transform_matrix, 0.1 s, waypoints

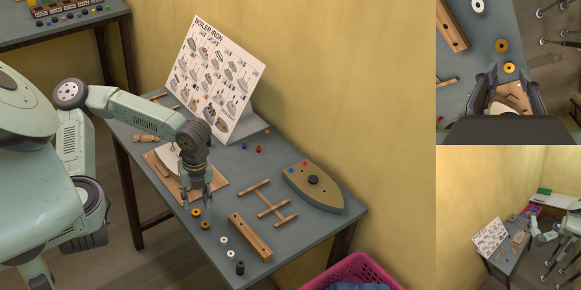R 540 6 58, 0 1 -100, -94 33 0, 43. Base. Camera 122 -726 1023, 41 62 -67, 83 -55 0
matrix: -0.332 -0.943 0.000 0.540 -0.943 0.332 0.007 0.006 -0.006 0.002 -1.000 0.058; gripper: 0.043
base: 0.000 0.000 0.000

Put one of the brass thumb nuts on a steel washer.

matrix: -0.333 -0.943 0.000 0.540 -0.943 0.333 0.004 0.006 -0.004 0.001 -1.000 0.058
base: 0.000 -0.001 0.000
